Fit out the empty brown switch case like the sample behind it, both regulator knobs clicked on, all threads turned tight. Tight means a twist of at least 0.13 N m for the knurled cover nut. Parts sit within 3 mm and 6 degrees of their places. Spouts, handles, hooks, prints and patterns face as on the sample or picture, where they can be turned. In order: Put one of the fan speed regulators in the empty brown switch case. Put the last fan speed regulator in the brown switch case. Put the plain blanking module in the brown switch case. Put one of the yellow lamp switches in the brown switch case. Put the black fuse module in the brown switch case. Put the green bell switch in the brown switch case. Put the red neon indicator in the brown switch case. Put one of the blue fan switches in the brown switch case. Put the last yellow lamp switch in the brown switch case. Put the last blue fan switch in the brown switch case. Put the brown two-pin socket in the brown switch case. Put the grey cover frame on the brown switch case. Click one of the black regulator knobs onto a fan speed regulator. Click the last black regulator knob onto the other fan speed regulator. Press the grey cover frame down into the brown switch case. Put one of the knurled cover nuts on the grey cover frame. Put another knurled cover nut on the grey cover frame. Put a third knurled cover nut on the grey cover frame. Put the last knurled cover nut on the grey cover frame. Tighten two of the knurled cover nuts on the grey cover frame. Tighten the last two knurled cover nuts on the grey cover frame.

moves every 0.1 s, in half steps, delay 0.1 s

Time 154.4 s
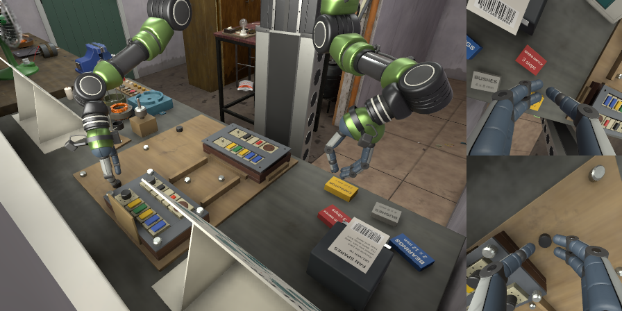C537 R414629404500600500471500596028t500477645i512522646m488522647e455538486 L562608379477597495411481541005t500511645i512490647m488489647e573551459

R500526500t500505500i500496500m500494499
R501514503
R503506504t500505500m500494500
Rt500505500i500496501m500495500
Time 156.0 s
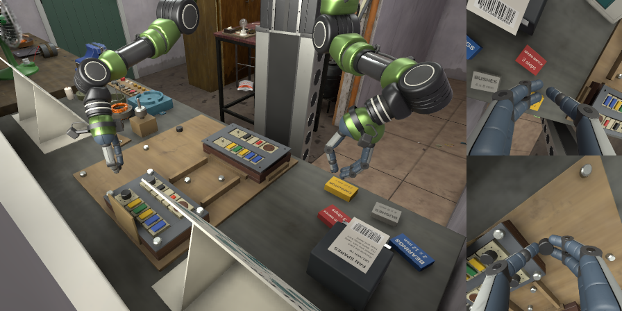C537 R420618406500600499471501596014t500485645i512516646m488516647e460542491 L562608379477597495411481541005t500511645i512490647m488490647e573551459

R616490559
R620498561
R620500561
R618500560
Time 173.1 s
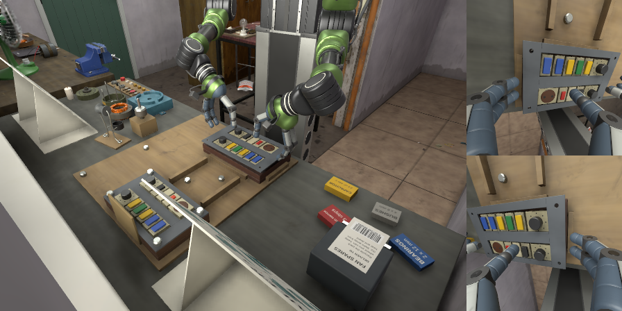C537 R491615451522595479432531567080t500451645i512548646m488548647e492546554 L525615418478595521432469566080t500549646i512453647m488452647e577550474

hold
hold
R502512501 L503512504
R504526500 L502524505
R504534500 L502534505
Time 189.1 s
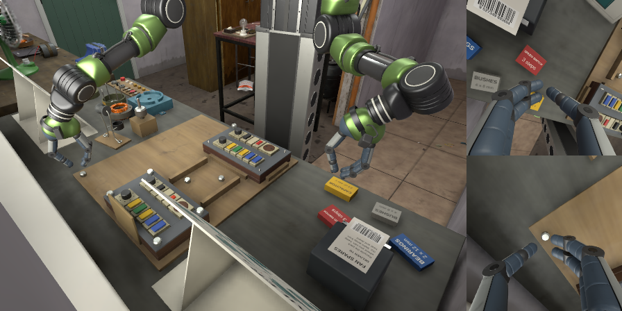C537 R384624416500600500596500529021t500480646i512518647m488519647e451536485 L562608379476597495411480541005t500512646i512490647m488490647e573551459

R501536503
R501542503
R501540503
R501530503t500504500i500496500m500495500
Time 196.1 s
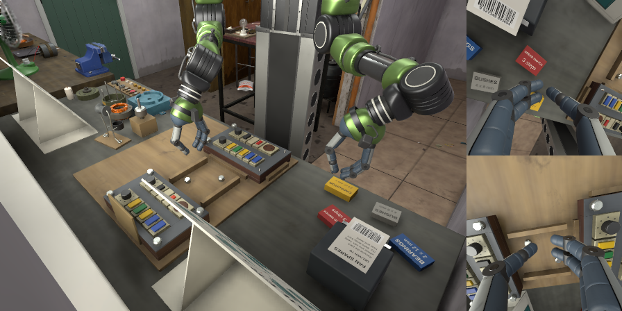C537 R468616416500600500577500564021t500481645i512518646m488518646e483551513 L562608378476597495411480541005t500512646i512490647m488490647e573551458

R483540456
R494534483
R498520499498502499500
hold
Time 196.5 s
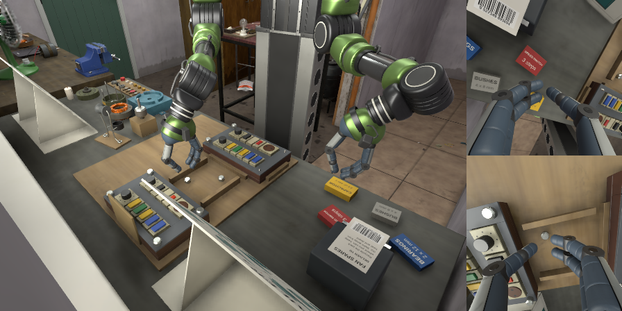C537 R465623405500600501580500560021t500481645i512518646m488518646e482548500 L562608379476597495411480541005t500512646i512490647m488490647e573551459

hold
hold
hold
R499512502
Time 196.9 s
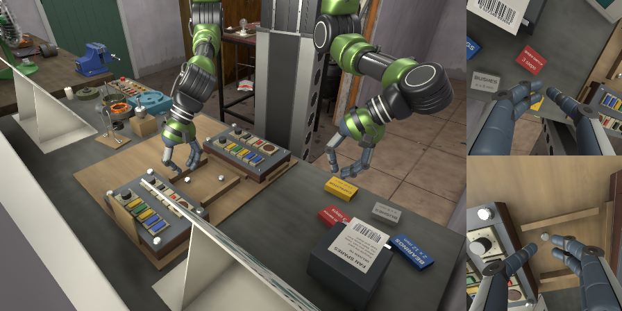C537 R465624406500600500580500560021t500481645i512518646m488518646e482548500 L562608379476597495411480541005t500512646i512490647m488490647e573551459

R499524502
R499538502
R501544503
R501540503
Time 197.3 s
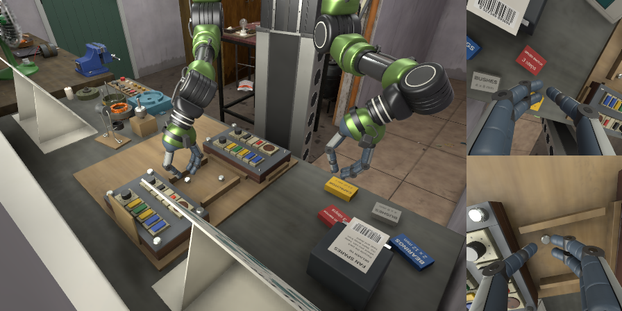C537 R464628405500600500580500560021t500481645i512518646m488518646e482548499 L562608379476597495411480541005t500512646i512490647m488490647e573551459

R501532503t500504500i500496500m500496500
R499520502
R499512502t500504500i500496500m500495500
Rt500505500i500495500m500495500
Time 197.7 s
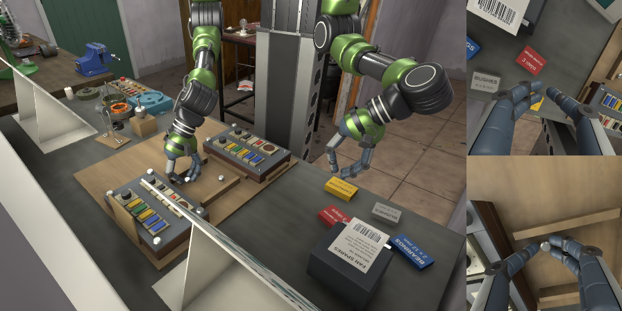C537 R465634405500600500580500560015t500484645i512515646m488515646e482547497 L562608379476597495411480541005t500512646i512490647m488490647e573551459

Rm500495500
Rt500505500i500495500m500495500
Rt500502499i500499499m500499499
Rt500505498i500497499m500497499
Ri500496498m500497498
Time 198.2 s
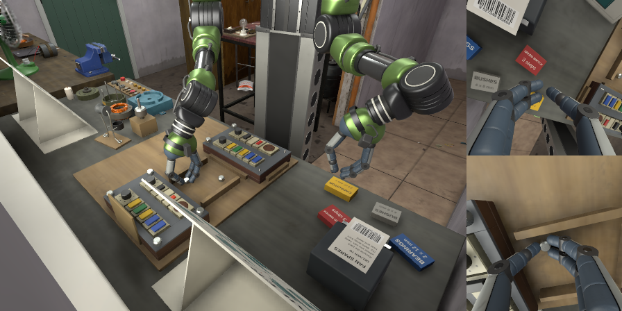C537 R464634405500600500580500560010t500486646i512513647m488512647e482547497 L562608379476597495411480541005t500512646i512490647m488490647e573551459

R503490504t500506498m500496499
R503470504
R507440504m500496499
R516410504
R544408504
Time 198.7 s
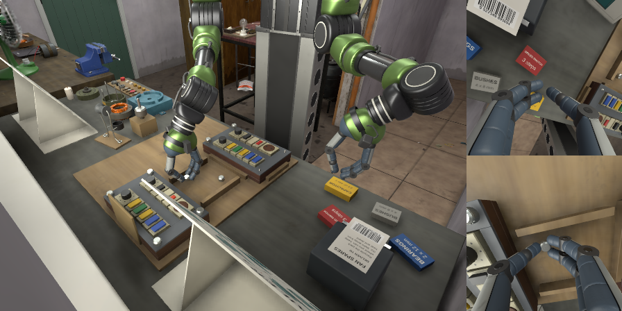C537 R465630405500600500580500560009t500487645i512513646m488512647e482548498 L562608379476597495411480541005t500512646i512490647m488490647e573551459

R582430505
R614464505
R631486505
R634496502
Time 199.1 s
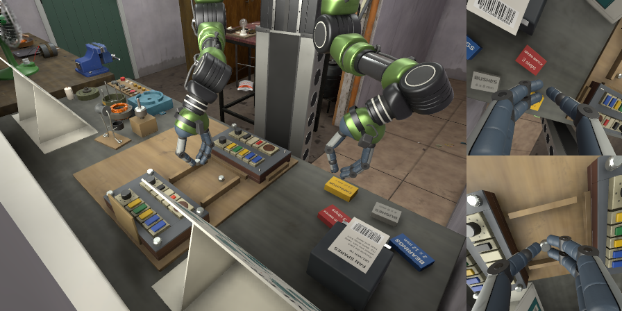C537 R476617406500600500580500560009t500487645i512513646m488512647e485549502 L562608379476597495411480541005t500512646i512490647m488490647e573551459

R635500505
R632500506
R631498505
R614500505
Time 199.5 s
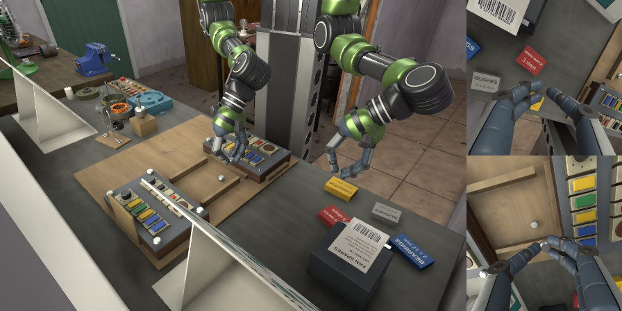C537 R500617406500600500580500560009t500487645i512513646m488512647e491547499 L562608379476597495411480541005t500512646i512490647m488490647e573551459

R589500504
R557500505
R529498502
hold
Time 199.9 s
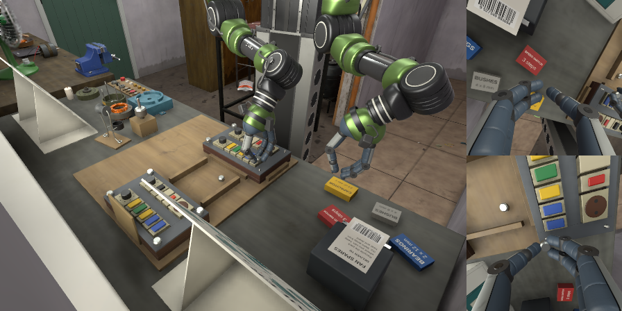C537 R517617406500600500580500560009t500487645i512513646m488512647e496545495 L562608379476597495411480541005t500512646i512490647m488490647e573551459

hold
hold
hold
R496512500
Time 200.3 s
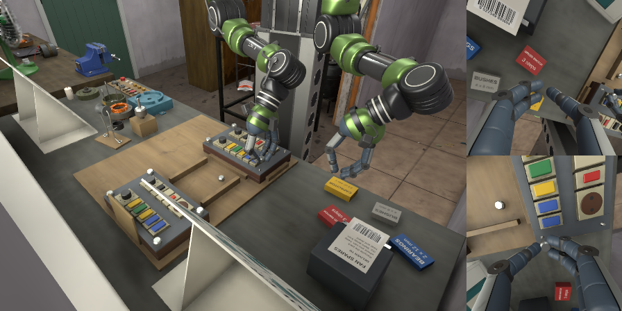C537 R518617406500600500580500560009t500487645i512513646m488512647e497545494 L562608379476597495411480541005t500512646i512490647m488490647e573551459

R492524498502500501500
R489530499
R492526498
R495522502
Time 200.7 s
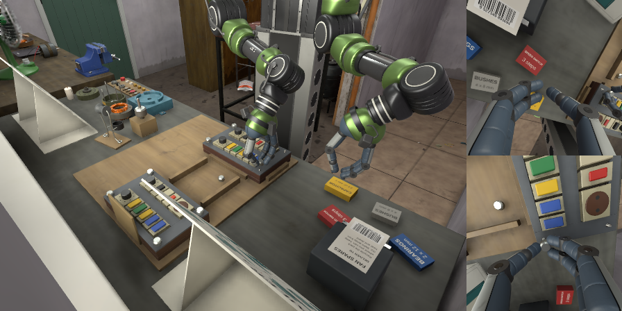C537 R517620405500600501580500560009t500487645i512513646m488512647e497545493 L562608379476597495411480541005t500512646i512490647m488490647e573551459

R499518502
hold
hold
hold
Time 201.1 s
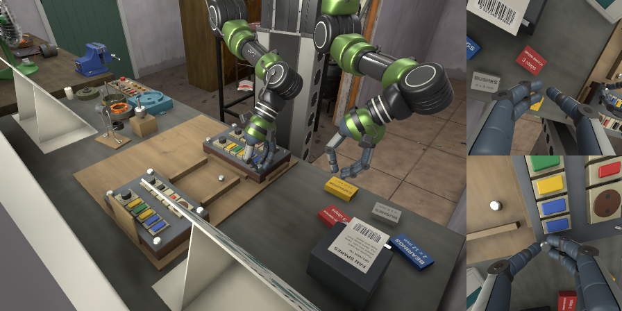C537 R517624405500600501580500560009t500487645i512513646m488512647e498544492 L562608379476597495411480541005t500512646i512490647m488490647e573551459

R498498503
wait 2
Rt500504499
Rt500502499i500498499m500498499
Rt500501500i500499500m500499500
Rt500499500i500501500m500501500
Rt500498500i500502500m500502500
Rt500497500i500503500m500503500
hold
Rt500499500i500501500
hold
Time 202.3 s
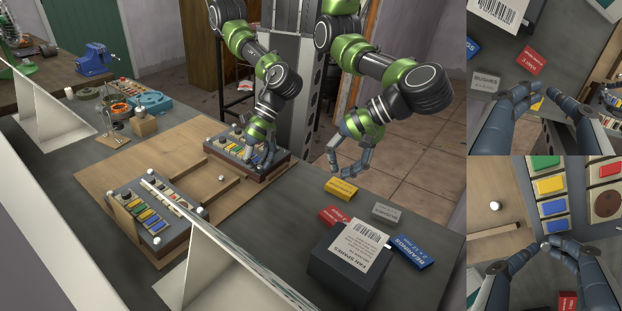C537 R516624405500600501580500560016t500483646i512516647m488516647e498544492 L562608379476597495411480541005t500512646i512490647m488490647e573551459

R501496503
R499482502
R492466502t500498500i500502500m500503500
R463456504t500497500
R430456506i500502500
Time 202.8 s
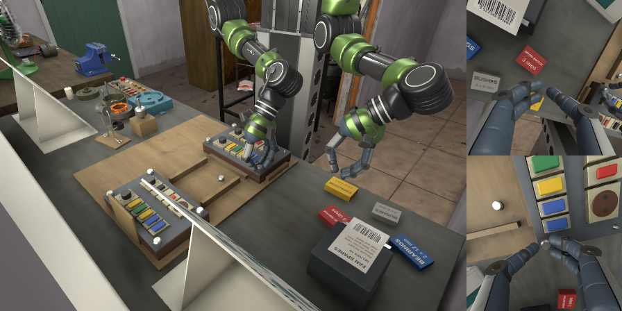C537 R516622405500600501580500560016t500483646i512516647m488516647e497544492 L562608379476597495411480541005t500512646i512490647m488490647e573551459

R401470509
R388486508498498499500i500501500m500500499
R392510508
R407530507
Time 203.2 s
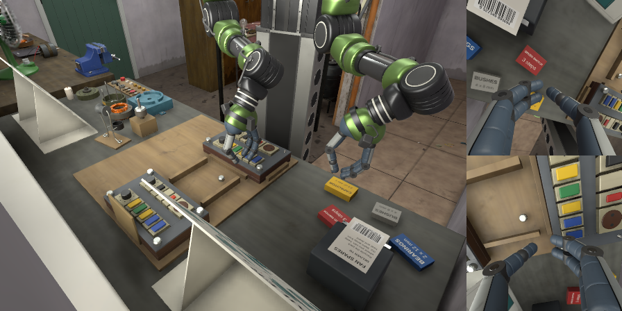C537 R502616406500600501580499560021t500481646i512518647m488519647e491547498 L562608379476597495411480541005t500512646i512490647m488490647e573551459

R439540507
R469540503
R489526503
hold
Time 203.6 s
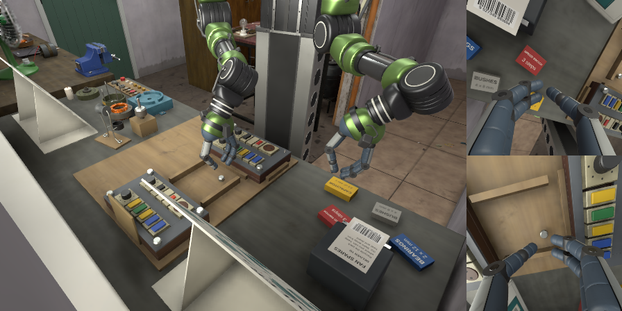C537 R489622407500600500580499561021t500480646i512518647m488518646e488548500 L562608379476597495411480541005t500512646i512490647m488490647e573551459

hold
hold
hold
hold
R499512502
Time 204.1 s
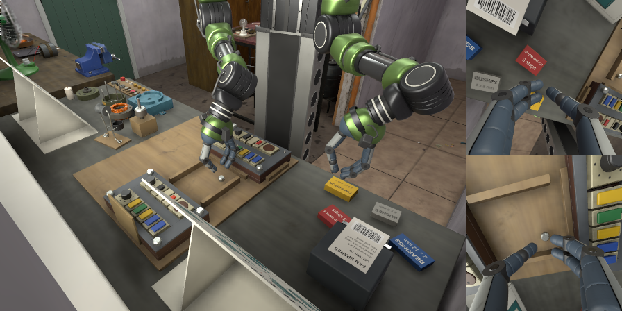C537 R489623407500600500580500561021t500480646i512518647m488518646e488548500 L562608379476597495411480541005t500512646i512490647m488490647e573551459

R500524500
R499538502
R499544502
R500542504
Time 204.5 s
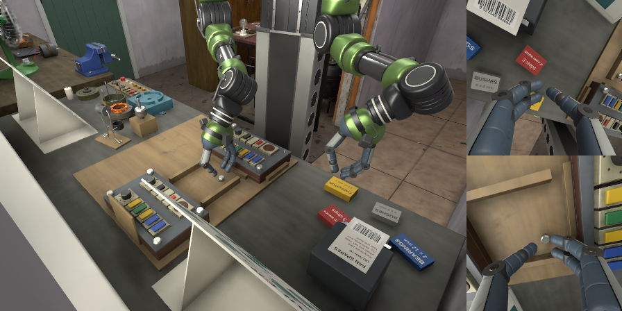C537 R489628406500600500580500561021t500480646i512518647m488518646e488548499 L562608379476597495411480541005t500512646i512490647m488490647e573551459

R501534503t500504500i500495500m500496500
R501520503t500505500i500494500
R499510502t500505500m500496500
R499504502t500505500i500494500m500496500
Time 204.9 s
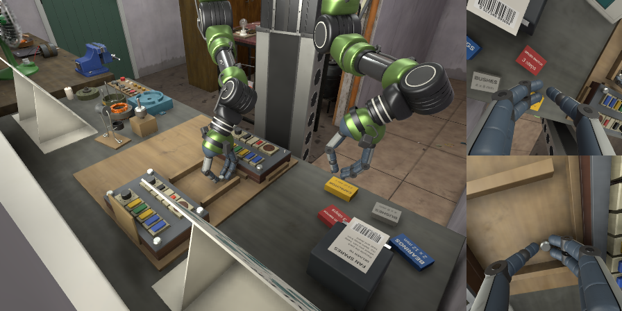C537 R489634406500600500580500561014t500484646i512514647m488515646e488547497 L562608379476597495411480541005t500512646i512490647m488490647e573551459

Rt500505500i500494500m500496500
Rt500503499i500494499m500495500
Rt500502499i500497499m500499500
Rt500505498i500495498m500497499
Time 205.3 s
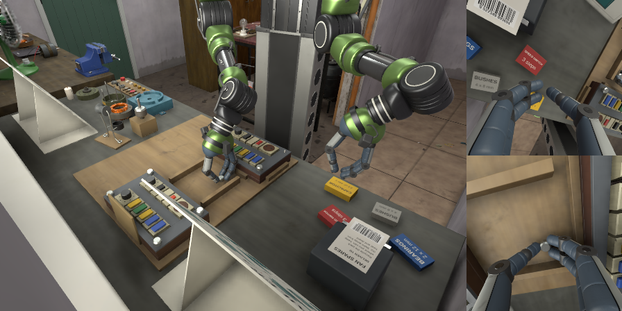C537 R489634406500600500580500561010t500486646i512512648m488513647e488547496 L562608379476597495411480541005t500512646i512490647m488490647e573551459

Rt500507497i500494497m500496498
R499492502i500494498
R500470504t500506498
R506440506
R516408512
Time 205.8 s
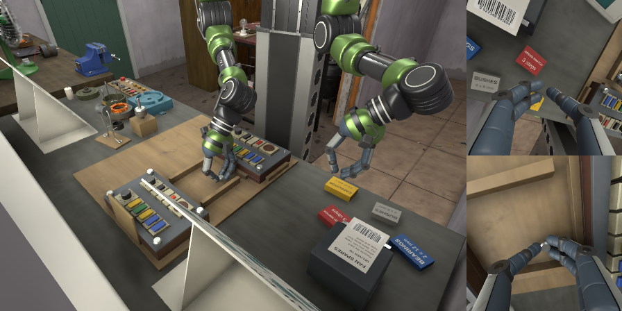C537 R489632406500600500580500561009t500487645i512512647m488513647e488547497 L562608378476597495411480541005t500512646i512490647m488490647e573551459

R543406522
R578432537
R606464548
R621486554
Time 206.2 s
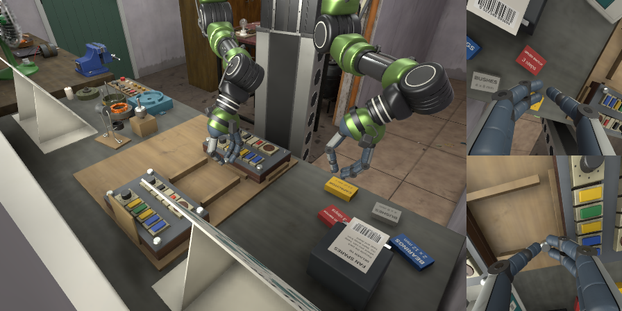C537 R495618409500600500580500561009t500487645i512512647m488513647e489549503 L562608379476597495411480541005t500512646i512490647m488490647e573551459

R625496555500502500500
R624500556
R623502555
R621502554
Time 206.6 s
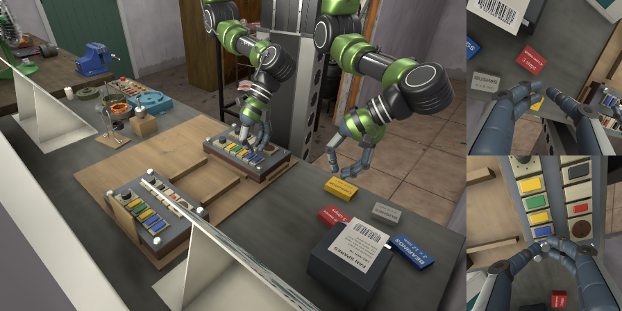C537 R517617418500600499580501560009t500487645i512512647m488513647e493549505 L562608379476597495411480541005t500512646i512490647m488490647e573551459

R608500549
R584498538
R552500527
R525500512
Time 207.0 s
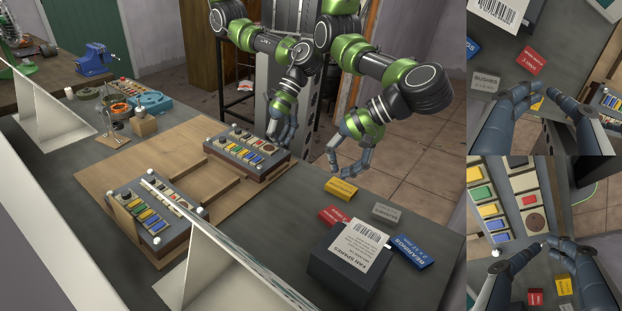C537 R536617426499600499580501560009t500487645i512512647m488513647e498548505 L562608379476597495411480541005t500512646i512490647m488490647e573551459

hold
R501498503
hold
hold
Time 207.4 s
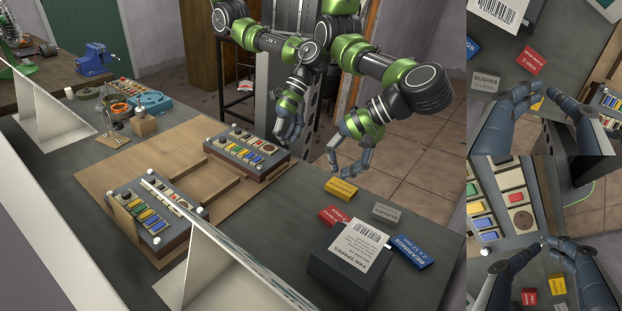C537 R539617427500600500580500560009t500487645i512512647m488513647e500548504 L562608379476597495411480541005t500512646i512490647m488490647e573551459

hold
R495512502
R492524498503500499500m500495498
R490532497
R494528499
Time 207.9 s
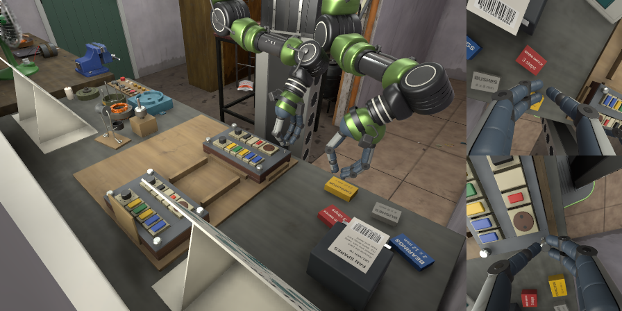C537 R539619427500600500580500560008t500487645i512512647m488513647e500548504 L562608379476597495411480541005t500512646i512490647m488490647e573551459

R496522503
R499516502
R499510502
hold
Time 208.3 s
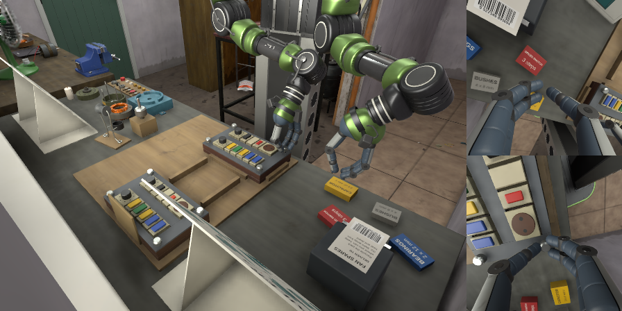C537 R538623427500600501580499560008t500487645i512512647m488513646e500547503 L562608379476597495411480541005t500512646i512490647m488490647e573551459

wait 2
Rt500504498i500498499m500496498
Rt500501500i500499500m500499500
Rt500499500i500501500m500501500
Rt500498500i500502500m500502500
Rt500497500i500503500m500503500
Ri500503500
hold
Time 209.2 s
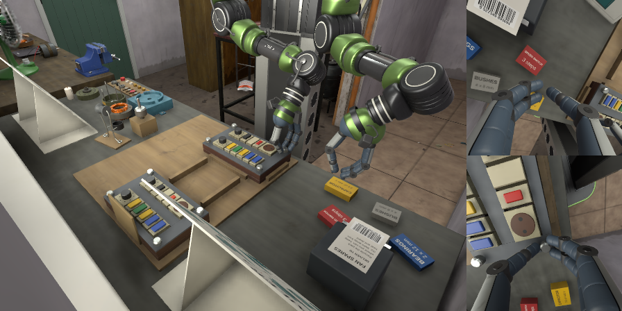C537 R538624427500600501580499560013t500484646i512513647m488516647e500547503 L562608379476597495411480541005t500512646i512490647m488490647e573551459

Ri500503500
R501494503m500499500
R499478502
R493462505500498500500t500505500i500495500m500496500 L497500505498498499500
R459456516500496500500m500495500 L484502512499492497500
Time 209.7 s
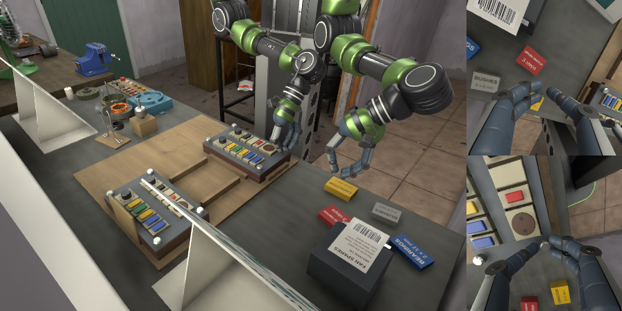C537 R538622427500600501580499560016t500483646i512516647m488516647e500547503 L562608379476597495411480541005t500512646i512490647m488490647e573551459

R422460529500492500500t500501500i500499500m500499500 L466504524500482496500
R391474539500488500500t500508497i500493498m500493498 L437508543503468490500
R377486543499486502500t500502500i500498500m500498500 L414512559505454487500
R373496546497486501500t500508497i500493498m500494498 L399514569506446485500
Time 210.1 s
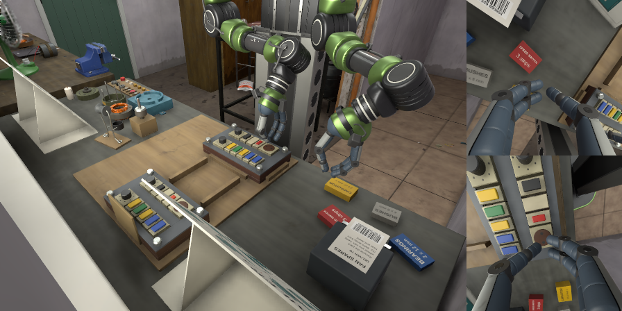C537 R525616431501600501577499564005t500489645i512511646m488511646e492550512 L555610383481598493406484530005t500512646i512490647m488490647e572551465

R374498544497486501500t500512494i500490496m500490496 L395516572508444486500
R374500544499486502500t500498501i500501501m500501501 L394516569509442489500
R375500542499486502500i500504502m500503502 L395518567509442489500
R378500541499488502500i500505502 L398516567510442490500
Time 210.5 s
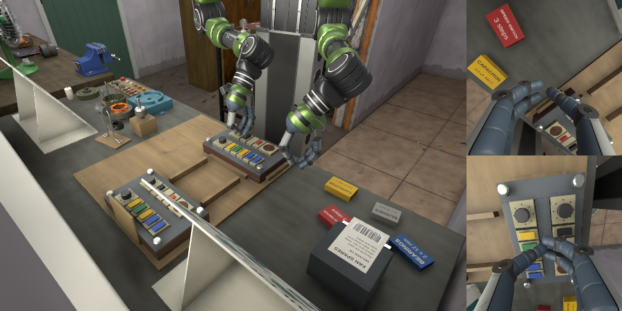C537 R502616438500600501571499570000t500494643i512506645m488507645e482551527 L537613395493600494400493496005t500512646i512490647m488490647e576549481

R383498540497488501500 L402516564510446490500
R406498532499490502500 L419512551507456495500
R432500523499492502500 L440508537505470498500
R463500513 L468504521504482500500
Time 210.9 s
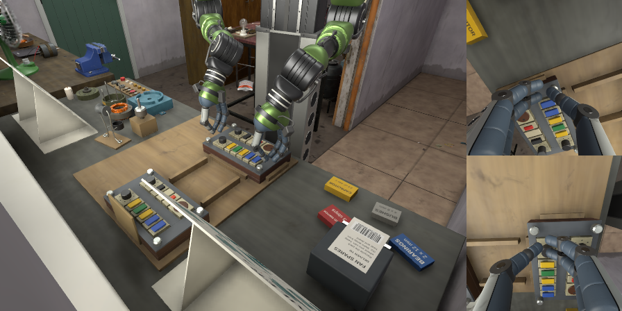C537 R484616445500600500566500575004t500489645i512510647m488510647e480550541 L522616405500600498406500467005t500512646i512490647m488490647e587548482

hold
hold
hold
hold
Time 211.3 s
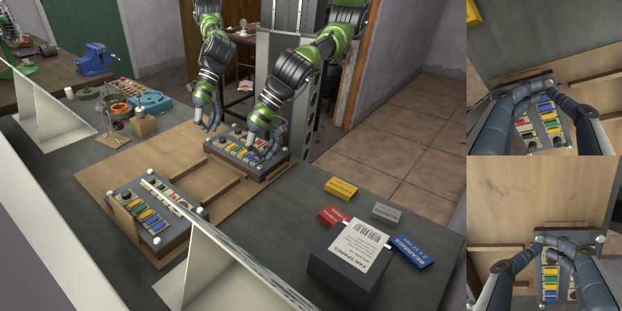C537 R480616446500600500565500576004t500489645i512510647m488510647e481549544 L519616406500600500408500461005t500512646i512490647m488490647e588548480

hold
R500500500 L499500502 B499501500
R497500498 L497500501 B498502499
R495498497 L497500498 B497502499
R495498497 L497498498 B496503498
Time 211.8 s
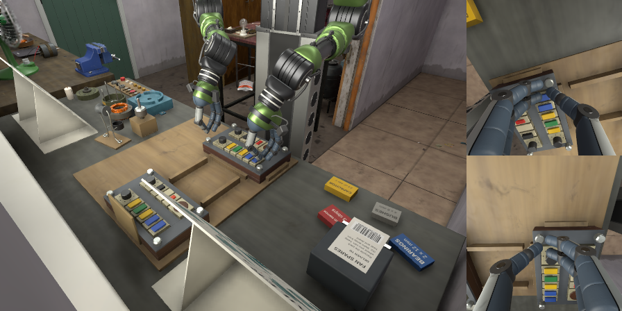C537 R480616446500600500565500576004t500489645i512510647m488510647e481549544 L519616406500600500408500462005t500512646i512490647m488490647e589548480

R493498496 L495498497 B495503498
R490498494500498500500 L491498495500498500500 B495504498
R488498493 L490498494 B494504497
R484500491 L486498492 B493505496
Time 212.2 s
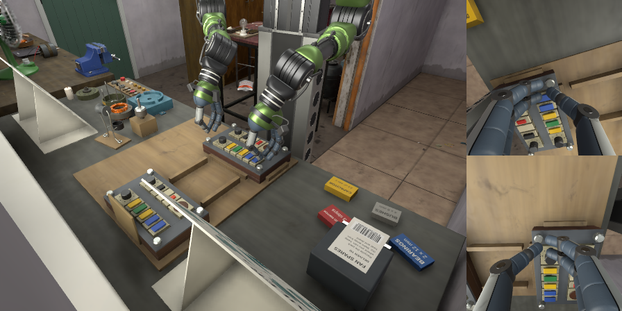C537 R481616446500600500565500576004t500489645i512510647m488510647e484550544 L520616407500600500408500462005t500512646i512490647m488490647e590548480

R485500489500498500500 L485500494500498500500 B493505496
R483500490 L485500494 B492506497
R481500489500498500500 L484500491 B491507496
R479500488 L483498490499498502500 B490507495
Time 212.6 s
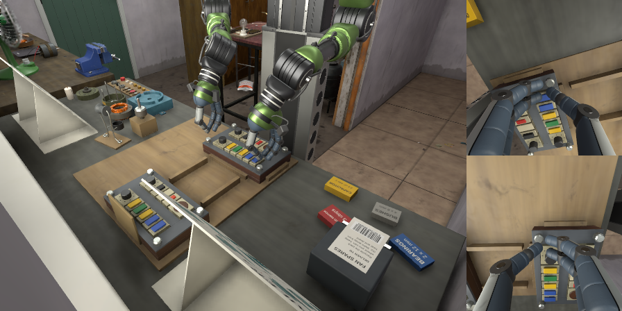C537 R481616446500600500565500576004t500489645i512510647m488510647e489550545 L520616407500600500408500462005t500512646i512490647m488490647e592549478

R478498485499498502500 L483498490499496502500 B490507495
R477498485499496502500 L480498491 B489508495
R474498485 L478498490 B489509495
R474498485500496500500 L477498487500498500500 B488509494
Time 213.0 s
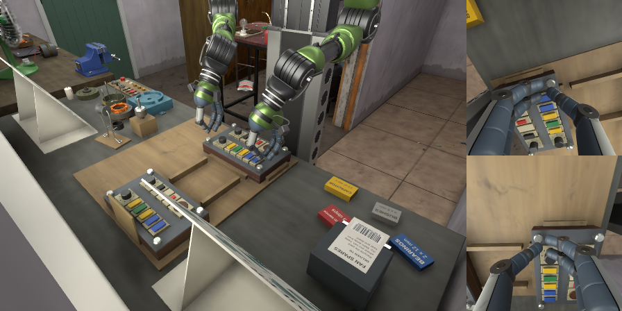C537 R481616446500600500565500576004t500489645i512510647m488510647e496550545 L520616407500600500408500462005t500512646i512490647m488490647e595550476

R473498483 L478500485500496500500 B488509494
R473500483498496499500 L476500486 B487509494
R471498482 L475498488500496500500 B487509494
R470500483 L475498488 B487509494
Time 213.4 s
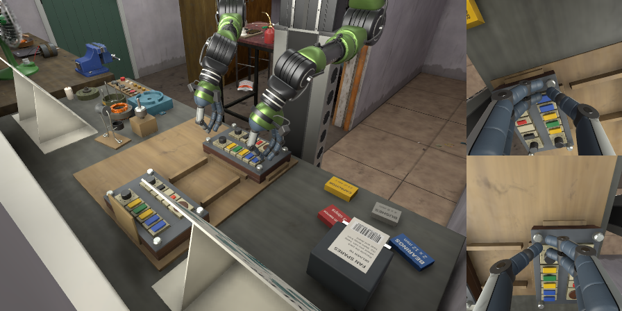C537 R481616446500600500565500576004t500489645i512510647m488510647e503551544 L520616406500600500408500462005t500512646i512490647m488490647e598550474

R469498482500498500500 L474498485500496500500 B487510494
R470500481500496500500 L474500485 B486510493
R470498481 L474500485500496500500 B486510493
R470498481499496502500 L474498485 B486510494
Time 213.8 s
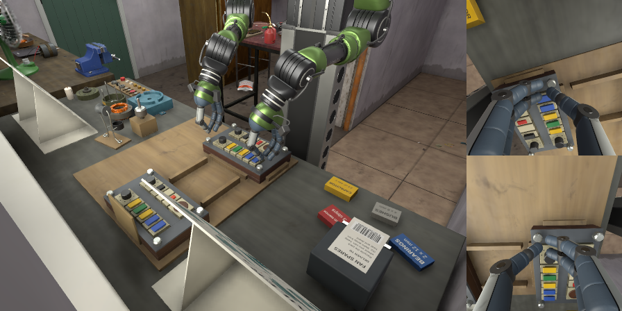C537 R481616446501600500565500576004t500489645i512510647m488510647e511551543 L520616407500600500408500461005t500512646i512490647m488490647e600551471

R467498481 L474498485500496500500 B486511494
R467498481500496500500 L474498485 B486510493
R470498481500496500500 L474498485499496502500 B486510493
R470498481 L473498487 B486510494
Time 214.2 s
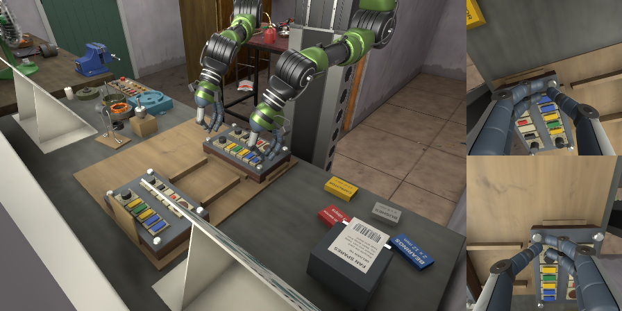C537 R482616446500600500565500576004t500489645i512510647m488510647e518551542 L521616407500600500408500462005t500512646i512490647m488490647e603551469

R470500481500496500500 L473498487498496499500 B486510494
R470498481 L474498485 B487509493
R470498483500496500500 L476498486500496500500 B487509493
R470498483 L476498486 B488509494
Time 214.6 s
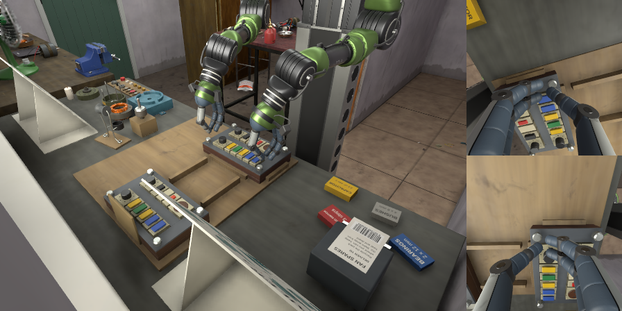C537 R482616446500600500565500576004t500489645i512510647m488510647e524551540 L521616407500600500408500461005t500512646i512490647m488490647e605551467

R472500484 L477498487 B488509495
R475498484499498502500 L477498487500498500500 B488509495
R475498484499496502500 L477500487500496500500 B489509495
R477498487 L481498489 B490508495
